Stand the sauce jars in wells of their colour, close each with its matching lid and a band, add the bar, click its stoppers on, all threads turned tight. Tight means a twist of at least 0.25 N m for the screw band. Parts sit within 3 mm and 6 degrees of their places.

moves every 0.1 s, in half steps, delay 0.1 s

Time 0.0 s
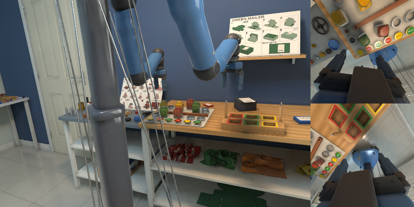C515 R591561522500600500546500411094e546525460 L502572602500600500546500411094e473538532

hold
L501506494500494500500
L504514481500486500500
L506526469500476500500
L507536459500468500500
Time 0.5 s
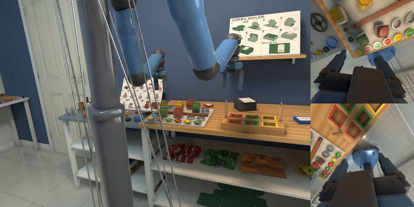C515 R591561522500600500547500411094e546525460 L503574600500600500553500415094e472538530

L507534457500468500500
L506528465500472500500
L508530465500472500500
L509538459500466500500
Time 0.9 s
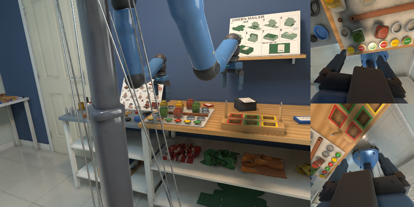C515 R591561522500600500547500411094e546525460 L505582590500600500574500432094e468539521

L507534461500468498500
L504526469500476498500
L504516481500486500500
L501506492500494500500
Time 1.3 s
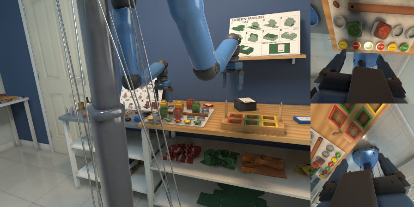C515 R591561522500600500547500411094e546525460 L506588583500600500585500448094e465540515

L500500498
hold
hold
B500500502
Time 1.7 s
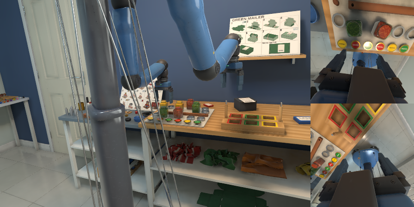C515 R591561522500600500547500411094e546525460 L506589583500600500586500448094e465540515

B500500507
B500500514
B500500522
B500499529
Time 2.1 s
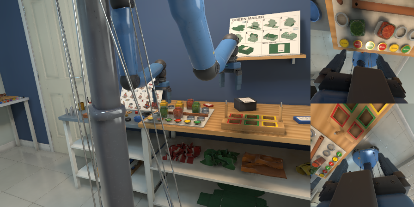C515 R590561525500600500549500413094e546525462 L503588584500600500587500451094e464540515

B500499535
B500500541
B500500548
B500499554
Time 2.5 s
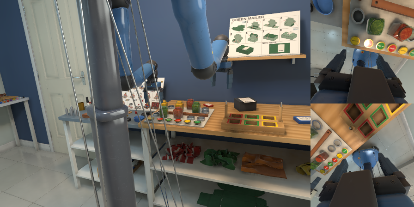C515 R581561538500600500559500419094e545525470 L488589586500600500592500461094e458540513

B500499558
B501499563
B501499568
B500499571
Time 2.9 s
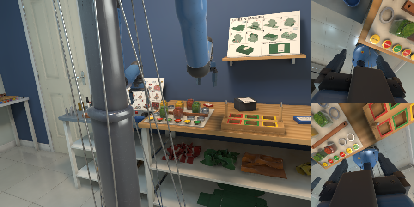C515 R562561559500600500575500434094e541525486 L461589586500600500598500482094e446540508

B500499574
B500499577
B500499579
B500499581
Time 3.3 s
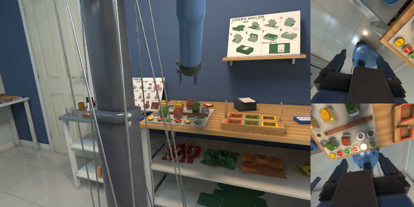C515 R540561575500600500587500451094e536525497 L435589580500600500600500503094e439540502

B501499582
B501499582
B500499580
B500499580
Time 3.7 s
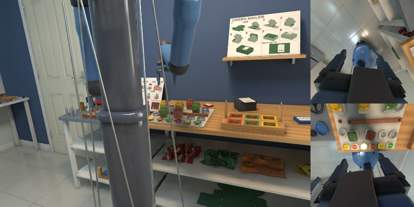C515 R505561589500600500597500478094e521525514 L403589564500600500595500531094e427540489

B500499578
B500499576
B500499573
B500499569
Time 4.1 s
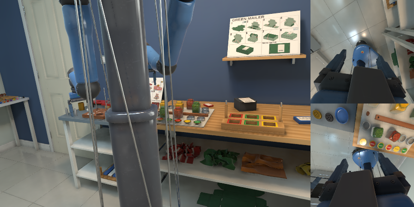C515 R477561592500600500600500499094e511525522 L383589547500600500586500550094e423540480

B500499565
B501499561
B501499555
B500500550
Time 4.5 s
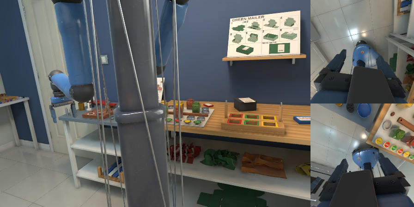C515 R449561590500600500598500520094e495525529 L366589525500600500574500568094e420540466

B500500544
B500499538
B500499531
B500500525
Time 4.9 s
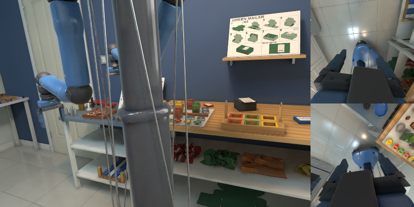C515 R434561586500600500595500531094e488525530 L360589512500600500566500576094e420540461

B500500518
B500500511
hold
hold
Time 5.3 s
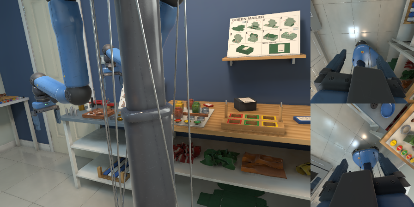C515 R428561584500600500593500536094e484525531 L357589506500600500562500579094e420540458

hold
hold
R520506500500504500500
R540516499500508500500
R564526500500514500500
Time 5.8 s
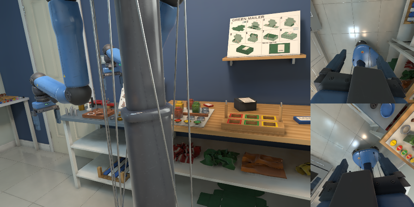C515 R432562584500600500594500534094e487527530 L357589507500600500562500579094e420540458

R585532502500518500500
R595536505500520500500
R598536511500522500480
R598536515500522500500
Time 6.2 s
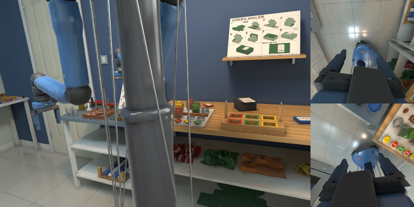C515 R450569585500600500598500520094e499533524 L358589507500600500562500579094e420540458

R595534519500520498500
R585530520500518498500
R575526521500516500500
R561520519502514500500
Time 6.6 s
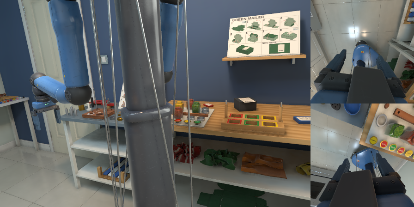C515 R470576589500600499600500505074e508536520 L358589507500600500562500579094e420540458

R554518518502512498500
R565520525500514498500
R580526533500518500500
R589528538500520500500
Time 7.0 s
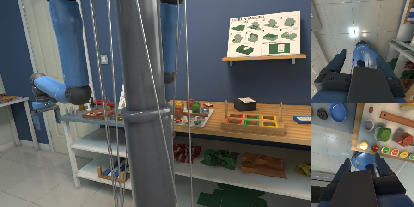C515 R483580593500600500600500496074e510536520 L357589507500600500562500579094e420540458

R591528542500520500500
R590526546502520500500
R590526546502520498500
R588524550500520498500
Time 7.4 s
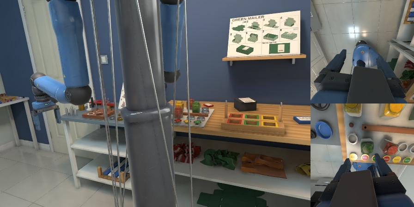C515 R503587602499600500598501480074e515535524 L358589507500600500562500579094e420540458

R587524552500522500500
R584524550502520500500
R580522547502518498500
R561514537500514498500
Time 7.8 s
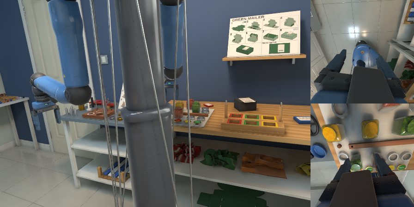C515 R524593615499600500593501463074e522530537 L357589507500600500562500579094e420540458

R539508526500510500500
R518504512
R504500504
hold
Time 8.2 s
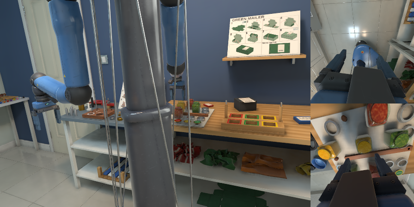C515 R532595620499600500591500457074e524528541 L358589507500600500562500579094e420540458

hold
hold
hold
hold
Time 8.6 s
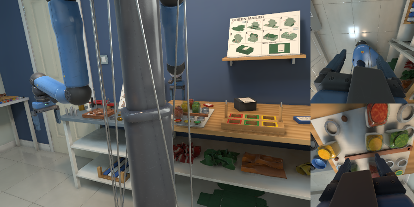C515 R532595620500600500591500458074e524528541 L357589507500600500562500579094e420540458

R511498495500506500500
R525498489500512500500
R531500488500512500500
R533500488502512498489
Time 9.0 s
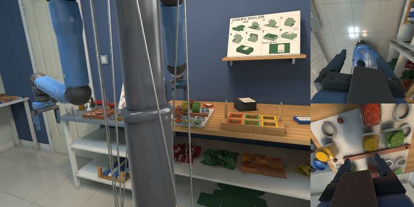C515 R535595618500600500588500453074e525529540 L357589507500600500562500579094e420540458

R531498488502512498500
R525500491500510500500
R515500494500506500500
hold
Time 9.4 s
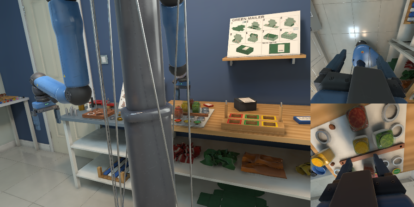C515 R542595616500600500584500446063e527530538 L358589507500600500562500579094e420540458

hold
hold
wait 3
R503512506
R507524511498498500500
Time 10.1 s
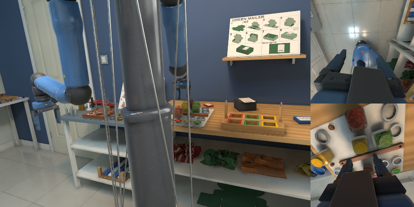C515 R542595616500600501584500445063e527530537 L358589507500600500562500579094e420540458

R510534515
R512540519500498502500
R512540517
R510534515
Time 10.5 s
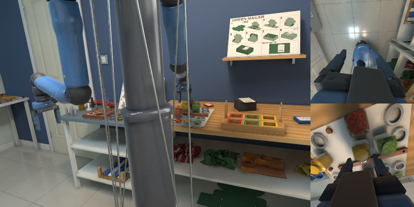C515 R544603619500600500584500446063e529527543 L357589507500600500562500579094e420540458

R508526513
R505520509
R503512506
hold
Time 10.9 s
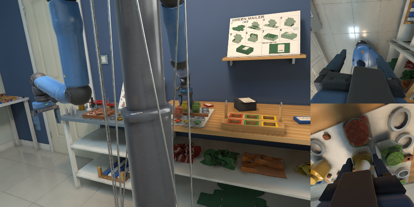C515 R546610622499600500585500447063e531522550 L358589507500600500562500579094e420540458

hold
R500500498500500500487
hold
hold
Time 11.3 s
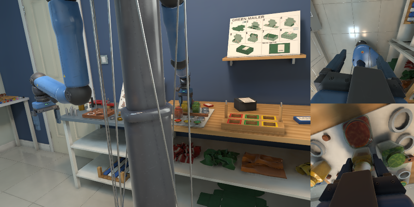C515 R546610622500600500585500447062e531522550 L358589507500600500562500579094e420540458

hold
hold
R500498500500500500495
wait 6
R500478500
R502456504
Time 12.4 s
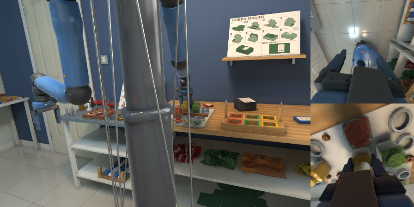C515 R546609622500600500585500447055e530522550 L358589507500600500562500579094e420540458

R506432513500498500500
R511410521
R515402526500498500500
R521402526
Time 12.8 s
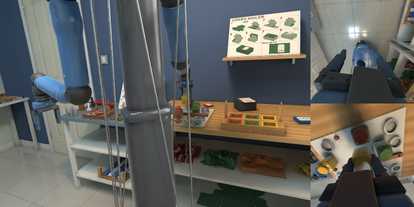C515 R548590627500600500585500448055e531522549 L358589507500600500562500579094e420540458

R533410508500498500500
R547424486
R560450461500498500500
R569472438500496500500
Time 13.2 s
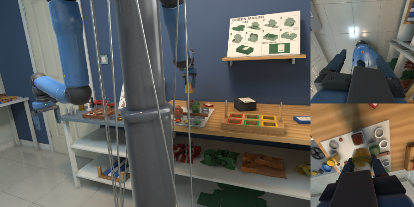C515 R556575626500600500586501449055e534521550 L357589507500600500562500579094e420540458

R574490425
R574496425
R570498425498498498500
R570498425
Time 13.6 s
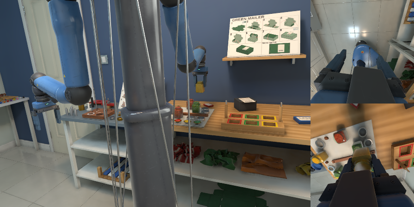C515 R572573610499600500587501450055e538527540 L358588507500600500562500579094e420540458

R570500425500498500500
R570500425500498500500
R570500425
R570502423500498500500
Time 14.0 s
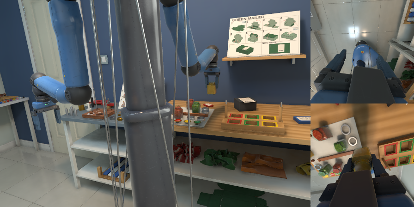C515 R588573593500600500588500452055e542530530 L358589507500600500562500579094e420540458

R567508422500496500500
R565512422
R565514422
R563516422498498498500
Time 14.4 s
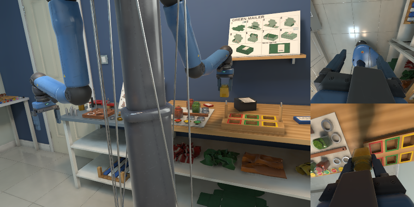C515 R605576574499600500589501453055e547532521 L358589507500600500562500579094e420540458

R559520421
R559522421500498500500
R557526421
R557528421500498498500
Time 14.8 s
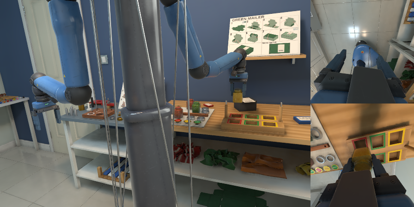C515 R617581558499600500589501455055e549532517 L358589507500600500562500579094e420540458

R555530419
R555530419500498500500
R555530421500498500500
R555530421
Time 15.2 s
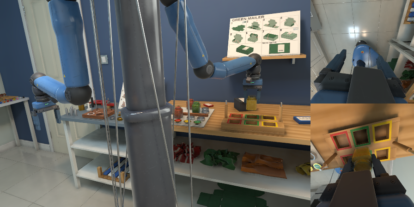C515 R631589538499600500590501457055e556531510 L358589507500600500562500579094e420540458

R553528423500498498500
R550526430
R536518449
R521508469
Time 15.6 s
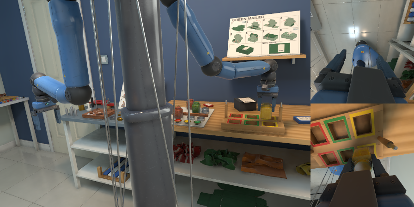C515 R641595524500600500590501457055e562528507 L358588507500600500562500579094e420540458

R510502485
R505500493498498500500
R502498496
R500498498500500500500
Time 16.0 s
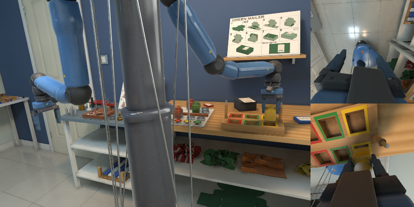C515 R643597520500600499591500458055e565526506 L358589507500600500562500579094e420540458

R500498500
hold
hold
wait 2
R500508498
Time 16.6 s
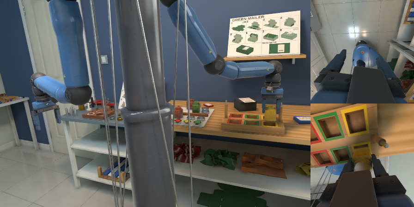C515 R643597520500600500591500458055e566526506 L358589507500600500562500579094e420540458

R498520498500502500500
R498526498
R500528500
R500528500502500500500
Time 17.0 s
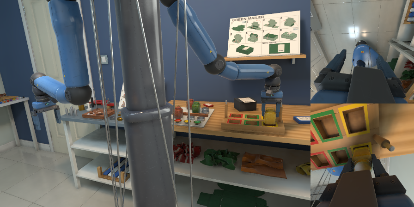C515 R643602520499600500590500457055e566526506 L358589507500600500562500579094e420540458

R500526500
R500526500
R500520500
R500510500
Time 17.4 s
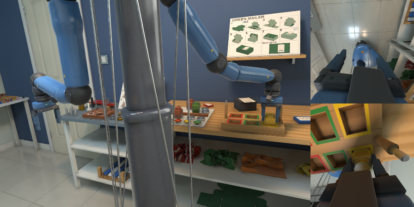C515 R643608520499600500590501457055e568525506 L358589507500600500562500579094e420540458

hold
hold
R500500500500500500512
hold
hold
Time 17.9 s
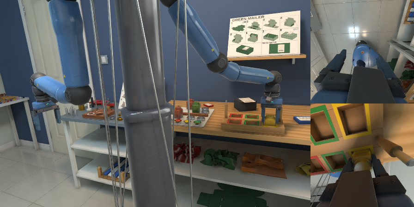C515 R643609520499600500590501457055e569524506 L358589507500600500562500579094e420540458

hold
hold
hold
R498496498
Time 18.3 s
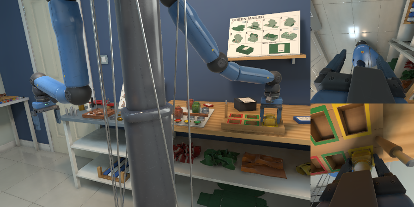C515 R643609520499600500590501457067e569524506 L358589507500600500562500579094e420540458

R498478498
R498460500
R495446505
R483440510500500500507
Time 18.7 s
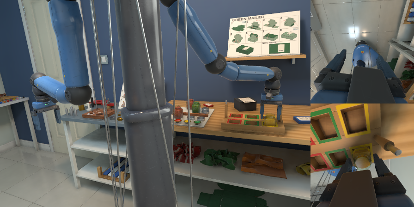C515 R643603520500600500590501457067e567526506 L358589507500600500562500579094e420540458

R456450523
R430464536500498500500
R415472546
R409476549500498500500
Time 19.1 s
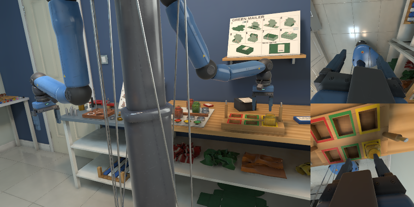C515 R629592528500600500591500458067e552533506 L358589507500600500562500579094e420540458

R407480551500496502500
R405484551
R405490551500498502500
R405494551500498500500
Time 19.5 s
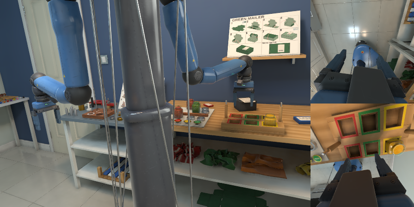C515 R611588537500600500591500459074e540537505 L357589507500600500562500579094e420540458

R405498551500496500500
R405500551
R405502551500498502500
R405504551500498502500
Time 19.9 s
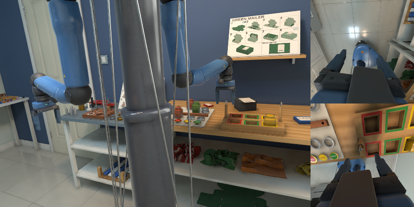C515 R587588550501600500592499462074e525539501 L357589507500600500562500579094e420540458

R405504551500498502500
R405504551500496502500
R405506551
R407508551502498502500
